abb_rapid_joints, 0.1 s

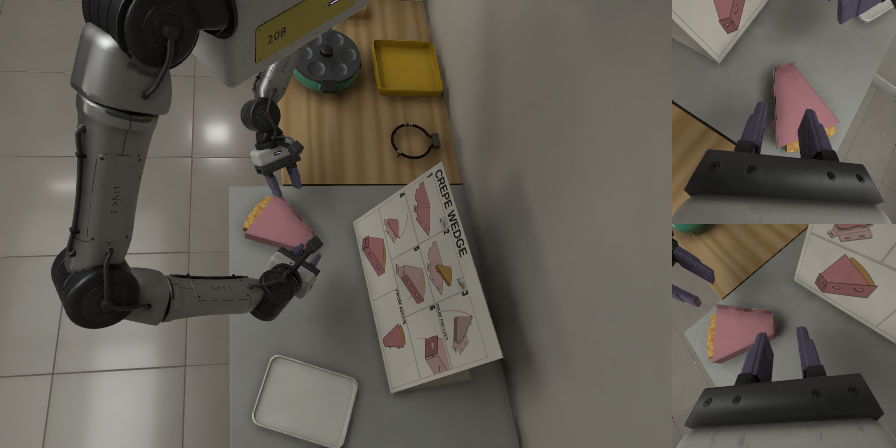R joints 20 40 -80 89 -73 34 -100, 247 -94 123, -20 79 -57, 97 25 0, 32. L joints -33 12 -56 90 -82 -45 -91, 84 -2 107, 74 -17 -65, -22 -97 0, 41. Torso joints 711. Base. Camera 502 -463 1190, -23 40 -89, 69 71 14
T_ROB_R: MoveAbsJ [19.9,40.1,-79.8,89.0,-72.8,34.4,-99.6], vmax, fine, tool0;
T_ROB_R: g_MoveTo 31.8;
T_ROB_L: MoveAbsJ [-33.2,12.0,-56.3,90.4,-81.7,-45.2,-91.3], vmax, fine, tool0;
T_ROB_L: g_MoveTo 40.8;
Set_torso [711.3];
Set_base [0.0,0.0,0.0];

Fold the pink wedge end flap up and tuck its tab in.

T_ROB_R: MoveAbsJ [20.1,40.9,-79.6,89.6,-72.6,34.9,-99.4], vmax, fine, tool0;
T_ROB_R: g_MoveTo 67.3;
T_ROB_L: MoveAbsJ [-35.0,14.4,-56.3,93.5,-82.2,-45.7,-91.3], vmax, fine, tool0;
T_ROB_L: g_MoveTo 76.3;
